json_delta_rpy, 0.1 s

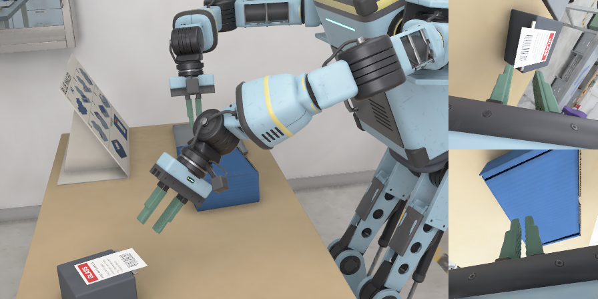R 518 -59 961, 2 25 -97, -99 15 2, 8. L 699 382 931, 69 17 -70, 68 18 71, 30. Base. Camera 809 1463 1487, -22 -91 -36, -97 25 -5

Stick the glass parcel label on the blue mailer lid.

{"right": {"position": {"x": 2.8, "y": -2.5, "z": 0.4}, "rotation": {"roll": 0.2, "pitch": -0.2, "yaw": 3.2}, "grip": 0.08}, "left": {"position": {"x": 1.3, "y": 5.5, "z": -0.2}, "rotation": {"roll": 0.1, "pitch": -0.4, "yaw": 0.6}}}
